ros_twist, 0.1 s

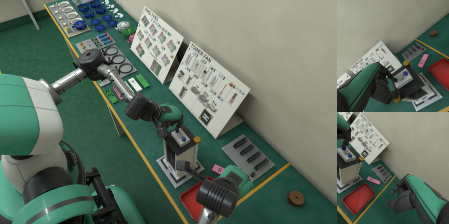R 453 -356 332, 0 0 -100, 97 25 0, 5, tips 15 33 125, 15 61 126, 7 43 74, -10 40 66, -21 39 60. L 460 -79 280, 0 0 -100, -100 1 0, 13, tips 15 -27 124, 15 -66 126, 6 -43 74, -10 -40 66, -22 -39 59. Base. Camera 214 -474 985, 31 53 -79, 84 -55 -4

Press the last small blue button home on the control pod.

right_twist: {linear: {x: 0.000, y: 0.000, z: 0.000}, angular: {x: 0.00, y: 0.00, z: 0.00}}
right_gripper: {position: 0.005}
right_thumb: {thumb_x: 0.000, thumb_y: 0.000, thumb_z: 0.000}
right_index: {index_x: 0.000, index_y: 0.000, index_z: 0.000}
right_middle: {middle_x: 0.000, middle_y: 0.000, middle_z: 0.000}
right_ring: {ring_x: 0.000, ring_y: 0.000, ring_z: 0.000}
right_little: {little_x: 0.000, little_y: 0.000, little_z: 0.000}
left_twist: {linear: {x: -0.005, y: 0.007, z: -0.020}, angular: {x: 0.00, y: 0.00, z: 0.00}}
left_gripper: {position: 0.013}
left_thumb: {thumb_x: 0.000, thumb_y: 0.000, thumb_z: 0.000}
left_index: {index_x: 0.000, index_y: 0.000, index_z: 0.000}
left_middle: {middle_x: 0.000, middle_y: 0.000, middle_z: 0.000}
left_ring: {ring_x: 0.000, ring_y: 0.000, ring_z: 0.000}
left_little: {little_x: 0.000, little_y: 0.000, little_z: 0.000}
cmd_vel: {linear: {x: 0.000, y: 0.000}, angular: {z: 0.00}}
